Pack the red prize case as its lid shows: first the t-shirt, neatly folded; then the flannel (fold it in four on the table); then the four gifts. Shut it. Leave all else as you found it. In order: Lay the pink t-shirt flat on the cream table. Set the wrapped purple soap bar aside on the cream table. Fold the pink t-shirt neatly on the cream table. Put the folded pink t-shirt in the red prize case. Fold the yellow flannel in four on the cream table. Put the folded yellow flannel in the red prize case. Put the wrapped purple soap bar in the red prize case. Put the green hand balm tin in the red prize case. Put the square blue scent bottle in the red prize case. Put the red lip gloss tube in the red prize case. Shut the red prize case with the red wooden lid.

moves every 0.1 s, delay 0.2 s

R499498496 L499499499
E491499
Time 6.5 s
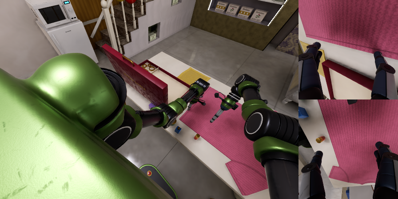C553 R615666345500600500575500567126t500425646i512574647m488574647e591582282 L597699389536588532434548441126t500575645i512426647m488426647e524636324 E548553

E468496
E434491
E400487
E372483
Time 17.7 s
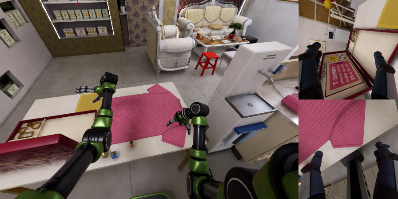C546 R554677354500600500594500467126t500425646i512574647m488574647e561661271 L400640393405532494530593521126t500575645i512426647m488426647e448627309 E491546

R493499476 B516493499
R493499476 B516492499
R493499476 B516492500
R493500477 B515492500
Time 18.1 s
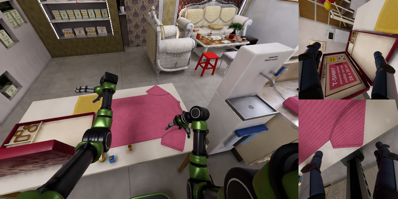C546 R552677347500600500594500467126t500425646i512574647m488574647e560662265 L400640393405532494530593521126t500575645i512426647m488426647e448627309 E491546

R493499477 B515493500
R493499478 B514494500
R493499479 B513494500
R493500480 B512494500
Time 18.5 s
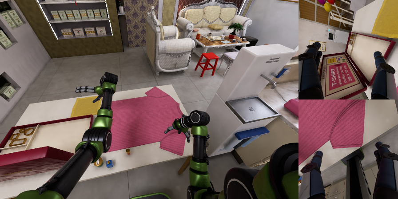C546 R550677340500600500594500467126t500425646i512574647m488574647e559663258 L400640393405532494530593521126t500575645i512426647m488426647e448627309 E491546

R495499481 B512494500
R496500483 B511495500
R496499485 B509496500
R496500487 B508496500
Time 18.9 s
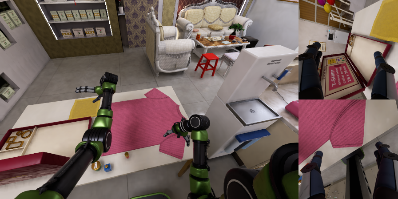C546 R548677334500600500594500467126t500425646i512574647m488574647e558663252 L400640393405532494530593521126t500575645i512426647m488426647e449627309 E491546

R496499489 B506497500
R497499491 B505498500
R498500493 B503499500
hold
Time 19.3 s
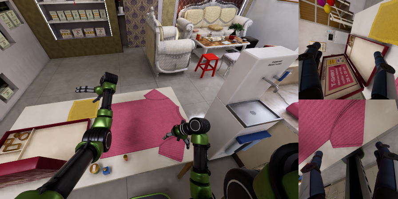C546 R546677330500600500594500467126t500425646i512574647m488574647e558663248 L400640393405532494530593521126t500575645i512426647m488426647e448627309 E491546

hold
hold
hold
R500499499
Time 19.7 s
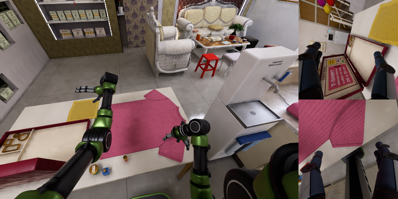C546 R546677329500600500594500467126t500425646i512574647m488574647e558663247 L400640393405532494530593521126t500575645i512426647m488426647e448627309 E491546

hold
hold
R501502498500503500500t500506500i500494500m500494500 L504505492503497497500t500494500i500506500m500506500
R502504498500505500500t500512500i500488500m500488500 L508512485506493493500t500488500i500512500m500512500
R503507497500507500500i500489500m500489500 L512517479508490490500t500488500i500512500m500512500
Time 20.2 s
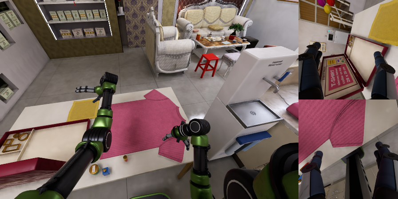C546 R546677329500600500594500467126t500425646i512574647m488574647e558663247 L400640393405532494530593521126t500575645i512426647m488426647e448627309 E491546

R503507497500508500500t500511499i500490499m500490499 L514520476509488489500t500489500i500511500m500511500
R503508497500509500500t500511500i500489500m500489500 L514520475509488489500t500489500i500511500m500511500
R503508497500509500500t500511500i500489500m500489500 L514521475509488489500t500489500i500511500m500511500
R504508497501509500500t500512500i500488500m500488500 L514521475509488488500t500489500i500511500m500511500
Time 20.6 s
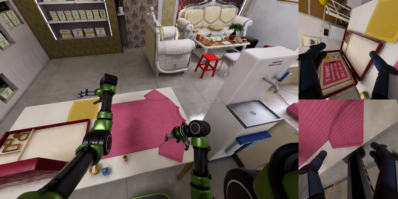C546 R547679329500600500592500461107t500438646i512561647m488561647e558663245 L403645388409540489535589530106t500562646i512439647m488439647e448630306 E491546

R504508497501509500500t500511500i500489500m500489500 L514521475509488488500t500489500i500511500m500511500
R503508496500509500500t500511500i500489500m500489500 L514521475509488488500t500489500i500511500m500511500
R503507497500509500500t500512500i500488500m500488500 L514521475509488488500t500489500i500511500m500511500
R503507497500509500500t500511500i500489500m500489500 L514521475509488489500t500489500i500512500m500512500
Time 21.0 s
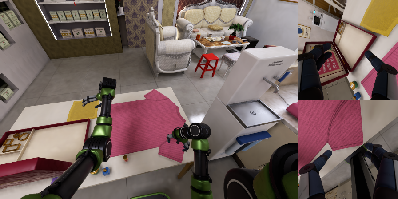C546 R548681328499600500588500453079t500451646i512548647m488548647e557663242 L408651381416552482541581542080t500549646i512452647m488452647e448635301 E491546

R503508497500509500500t500508499i500494499m500494499 L514521476509488489500t500496499i500503499m500503499
R504508497500509499500t500502500i500498500m500498500 L514521475509487489500t500486497i500511498m500511498
R504508497500508499500t500507499i500495499m500495499 L514521475510487488500t500496499i500503499m500503499
R504508497501508500500t500515497i500488498m500488498 L514521475510488488500t500488498i500510499m500510499
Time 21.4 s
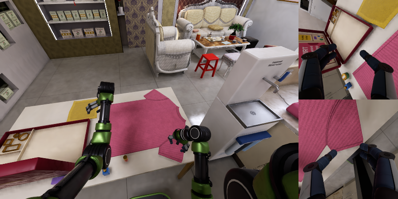C546 R549684327499600499583500445055t500464646i512536647m488536647e557662239 L412658374426563478544571555056t500537646i512464647m488464647e448641296 E491546

R503508497500508500500t500504500i500497500m500497500 L514521475510488488500t500503501i500499501m500499501
R503508497501509500500t500496501i500502501m500502501 L514521475509488489500
R503507497500509500500 L514521475509488489500
R503508497500509500500 L514521475509488488500
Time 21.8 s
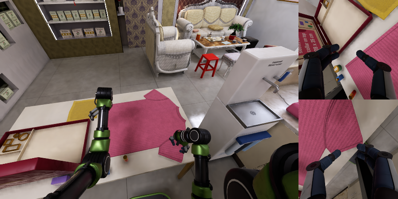C546 R550687327500600500578500438037t500474644i512528645m488528645e557662236 L417665367437574476544559567040t500528644i512471646m488471646e447646288 E491546

R504508497500509500500 L513521475509488488500
R504508497500509500500 L511521473509488488500
R504507497501509500500 L509522473509488489500
R504508497500509499500 L508522471509488489500
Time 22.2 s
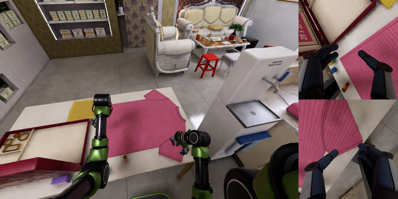C546 R551689326500600499572500431050t500466646i512533647m488533647e556661233 L421672360450583477541547578049t500534645i512468647m488468647e446652280 E491546

R503508497500509499500 L506522471509488489500
R503508497500508500500 L505522471509488488500
R503507497500508500500 L505522471510488488500
R503507498501509500500 L505522471510488488500
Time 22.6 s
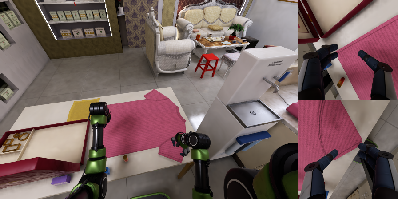C546 R552691326500600500565500424050t500466646i512533647m488533647e556661230 L424679352462590479536535587049t500534645i512468647m488468647e446657269 E491546

R504508497500509500500 L505522471510488489500
R504508497501509500500 L505522471509488489500
R504508497500509500500 L505522471509488488500
R504508498500509500500 L505522470509488488500
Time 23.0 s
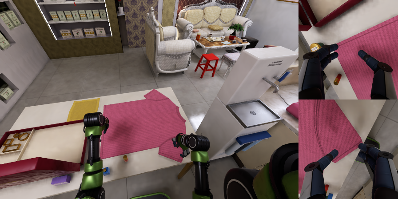C546 R553694325500600500558500419050t500466646i512533647m488533647e556660228 L426686344476596485528521594049t500534645i512468647m488468647e446661256 E491546

R503508498500509500500 L505522470509488488500
R503508497500508500500 L505523470509488489500
R503507497500508500500 L505521472509488489500
R503505497500506499500 L504516479507491492500
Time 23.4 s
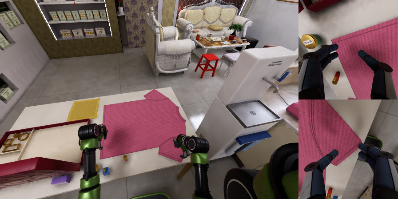C546 R554696325500600500550500413050t500466646i512533647m488533647e556659226 L428693335490599492518510598049t500534645i512468647m488468647e447663242 E491546

hold
R501501499
hold
hold
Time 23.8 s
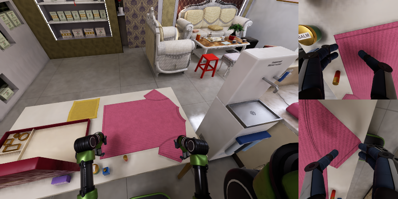C546 R555698325500600500544500410050t500466646i512533647m488533647e556659225 L429698329500600500508500600049t500534645i512468647m488468647e450663231 E491546

hold
R500504499 L500504499
R500508499 L499508499
R500512499 L499512499
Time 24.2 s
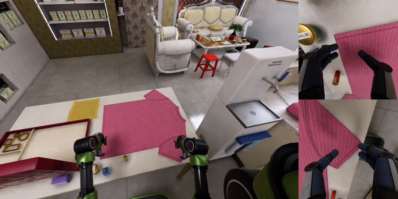C546 R555699325500600500544499410050t500466646i512533647m488533647e556659224 L429699328500600500507500600049t500534645i512468647m488468647e450663230 E491546

R499513499501500501500 L499513499
R499514499 L499514499
R500513499 L499513499
R500514499 L499514499
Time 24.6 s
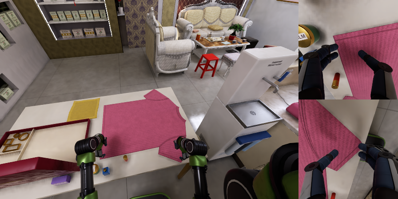C546 R555702325500600500544500410050t500466646i512533647m488533647e556659223 L429703328500600500508500600049t500534645i512468647m488468647e451663229 E491546

R500514499 L499514499
R500514499 L498513500
R500514499 L499513500
R500514500 L499513500
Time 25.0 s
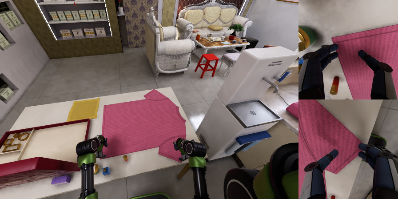C546 R555706325500600500544500410050t500466646i512533647m488533647e556658223 L429706328500600500508500600049t500534645i512468647m488468647e451663229 E491546

R500513500 L500513499
L500510499
R500505499
hold
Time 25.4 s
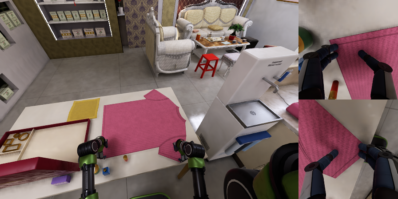C546 R555711325500600500544500410050t500466646i512533647m488533647e556658223 L428710329500600500508500600049t500534645i512468647m488468647e451663229 E491546

hold
Li500499500m500499500
hold
Rt500504500i500496500m500496500 Lt500497500i500504500m500504500
R499502500t500505500i500495500m500495500 L500501500t500496500
R499502502t500505500 L500501502t500496500m500505500
R498502503t500505500i500495500m500495500 L500502503t500496500i500504500m500505500
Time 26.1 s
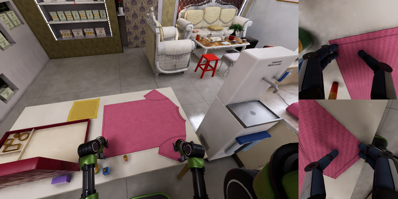C546 R555711325500600500544500410046t500468646i512531647m488531646e556658223 L428711329500600500507500600046t500532645i512469646m488469646e451663229 E491546

R498502503t500505500i500495500m500495500 L501502504t500496500i500504500m500505500
R498502503t500505500i500495500 L501502504t500496500i500504500m500505500
R498502503t500505500i500495500m500496500 L501501504t500496500i500504500m500505500
R498502503t500505500i500495500m500496500 L500501504t500496500i500504500m500505500
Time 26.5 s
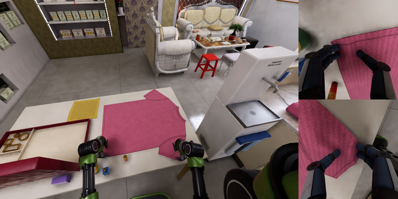C546 R554711326500600500544501410038t500472646i512527647m488527646e556659224 L428711330500600500508500600039t500528645i512472646m488474646e451663230 E491546

R498502503t500505500i500495500m500496500 L500501504t500496500i500504500
R498502503t500505500i500495500m500496500 L501502504t500496500i500504500m500504500
R498502503t500505500i500495500m500496500 L501501504t500496500m500504500
R498502503t500505500i500495500m500496500 L501501504t500497501i500504501m500504501
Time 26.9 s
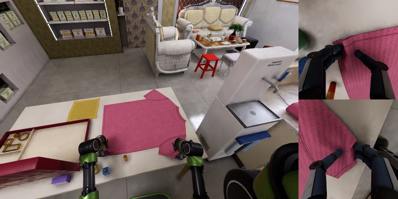C546 R553711327499600501544501410027t500478646i512521646m488523646e556659225 L428711331500600500508500600028t500523645i512477646m488479646e450663231 E491546

R498502503t500505500i500495500m500496501 L500501504t500497501m500504501
R498502503t500505500i500495500m500496501 L500501504t500497500i500504500m500505500
R498502503t500505500i500495500m500496500 L500502504t500496500i500505500m500506500
R498502503t500505500i500495500m500495500 L500502504t500496500i500505500m500506500
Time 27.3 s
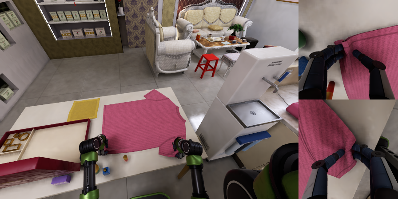C546 R553711329499600501544501410018t500483646i512516646m488519646e557659226 L429711333500600500508500600021t500519645i512480647m488482647e450663232 E491546

R498502503t500505500i500495500m500495500 L501502504t500496501m500505500
R498502503t500505500i500495500 L501502504t500496501i500504501m500506500
R498502503t500505500i500495500m500496500 L501502503t500496500i500505500m500506499
Rt500505500i500495500m500496500 L500502502t500495500i500505500m500506500
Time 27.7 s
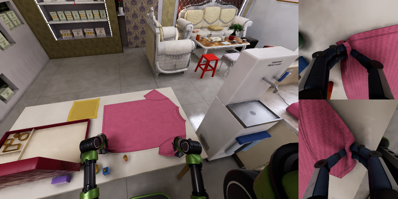C546 R552711330499600501544501410006t500488646i512510647m488513646e557660228 L429711334500600500508500600009t500513645i512485647m488488647e449663234 E491546

Rt500505500i500495500m500496500 Lt500495500i500505500m500506500
Rt500505500i500494500m500496500 Li500505500m500505500
Rt500501499i500494499m500495500 Lt500495500i500505500m500507499
Rt500500499i500498499m500495500 Lt500499500i500506500m500507499
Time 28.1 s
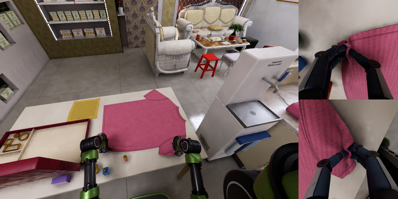C546 R552711331499600501544501410000t500492646i512508647m488510647e557660228 L429711335500600500507500600002t500510646i512489647m488492647e449663234 E491546

Rm500494500 Li500506499m500503499
R500503500m500494500 Li500507499
Rm500494500 Lt500499499i500507499
Rt500507497i500494497m500495497 Li500507499
Rt500518491i500485493m500487493 Lt500492496i500506497m500507497
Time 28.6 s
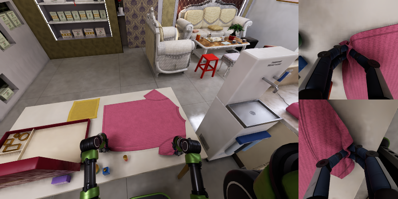C546 R552711331499600501544501410000t500490646i512507647m488506647e557660228 L429711335500600500508500600000t500510647i512493647m488494648e449663235 E491546

Rt500527484i500478489m500480488 Lt500480491i500513493m500515493
Rt500529482i500477487m500478487 Lt500471484i500520488m500523488
Ri500478488 Lt500469481i500523487m500524486
Rm500478488 Lt500471482
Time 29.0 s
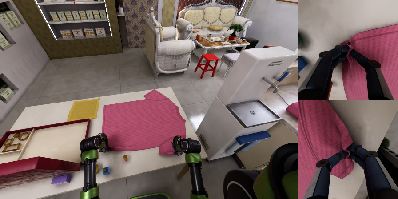C546 R552711331499600501544501410000t500491645i512505646m488505646e557660228 L429711335500600500507500600000t500510646i512495647m488495647e449663234 E491546

Li500522487
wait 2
R499491504 L500498500
R498481509499501499500 L500495502
R497471514 L499491504
R496466517 L499488506
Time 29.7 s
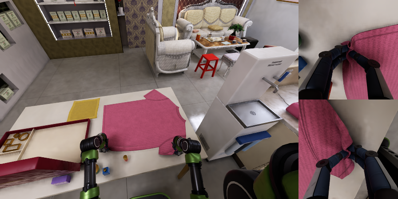C546 R552711331499600500544501410000t500492645i512505646m488505646e557660229 L429711335500600500508500600000t500508645i512495647m488495647e449663234 E491546

R495465519 L498487506
R495466520 L498487507
R495467522 L498487507
R495468524 L498486508
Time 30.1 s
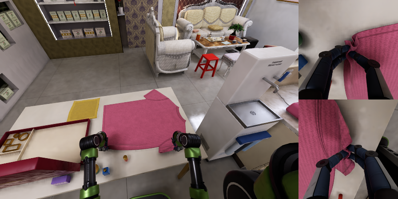C546 R551702335500600500543500410000t500492645i512505646m488505646e558661234 L428708336500600500508500600000t500508645i512496646m488495647e449663236 E491546

R494469525 L498486510
R494469526 L498486510
R493470527 L498486511
R493471529 L498486512
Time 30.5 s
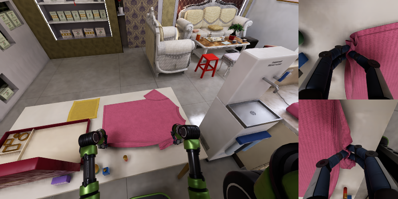C546 R549692342500600500543500410000t500492645i512505646m488505646e558663244 L428704339500600500508500600000t500508645i512496646m488495647e448663239 E491546

R493472531 L497485514
R493473533 L497485515
R492474535 L497485516
R492474537 L497485517
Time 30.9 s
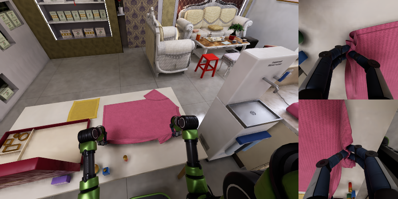C546 R547683351500600500543499410000t500492645i512505646m488505646e558663256 L427700342500600500508500600000t500508645i512496646m488495647e447663243 E491546

R491475538 L496484518
R492476537 L496484518
R494482528 L497488513
hold
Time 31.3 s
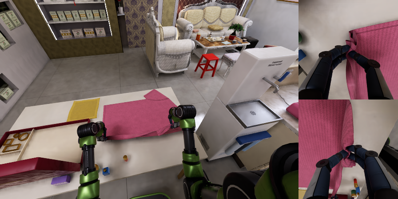C546 R545676362500600499543499410000t500492645i512505646m488505646e557661270 L426696348500600500508500600000t500508645i512496646m488495647e445662249 E491546

hold
L500498500
hold
hold
